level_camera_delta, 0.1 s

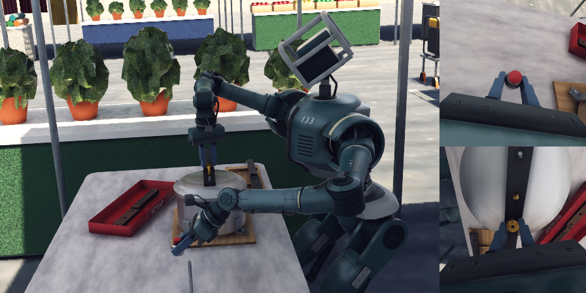R -66 593 1738, 1 100 1, -94 1 -35, 24. L -151 713 1386, -74 67 7, 9 0 100, 31. Base. Camera 793, -1 30 96, 100 5 0

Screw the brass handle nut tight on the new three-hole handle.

R500500500500541500476 L500500500500500500469
